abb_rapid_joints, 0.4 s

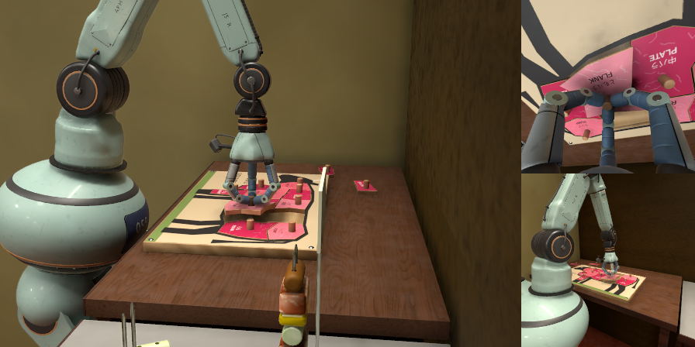R joints 6 16 134 -12 22 -34, 326 -60 46, 0 -9 -100, 78 63 -6, 8, tips 0 -13 132, 10 6 132, -10 6 132. Torso joints 277. Base. Camera 524 -1312 424, -14 96 -24, 99 14 0
MoveAbsJ [6.2,15.7,133.8,-11.5,22.5,-34.5], vmax, fine, tool0;
g_MoveTo 8.4;
Set_thumb [0.0,-13.1,131.8];
Set_index [10.1,6.3,131.9];
Set_middle [-9.9,5.9,131.9];
Set_torso [276.7];
Set_base [0.0,0.0,0.0];

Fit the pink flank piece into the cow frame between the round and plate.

MoveAbsJ [6.6,17.1,132.8,-9.9,23.1,-38.7], vmax, fine, tool0;
g_MoveTo 0.0;
Set_thumb [0.0,0.8,121.8];
Set_index [-6.9,-5.6,116.8];
Set_middle [7.1,-5.1,115.4];
